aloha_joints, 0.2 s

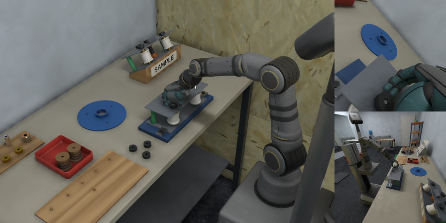R joints 23 8 11 108 14 29 -24, 521 -66 111, 0 0 -100, 100 2 0, 38, tips 11 14 104, 20 65 105, 6 64 106. Torso joints 479. Base. Camera -183 929 1012, 47 -64 -61, -81 -58 -2
[0.409, 0.145, 0.199, 1.880, 0.245, 0.501, -0.425, 0.48, 0.011, 0.014, 0.104, 0.020, 0.065, 0.105, 0.006, 0.064, 0.106, 0.479, 0.000, 0.000, 0.000]

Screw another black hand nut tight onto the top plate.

[0.372, 0.115, 0.187, 1.854, 0.173, 0.544, -0.307, 0.46, 0.012, 0.015, 0.104, 0.020, 0.064, 0.105, 0.006, 0.064, 0.106, 0.479, 0.000, 0.000, 0.000]
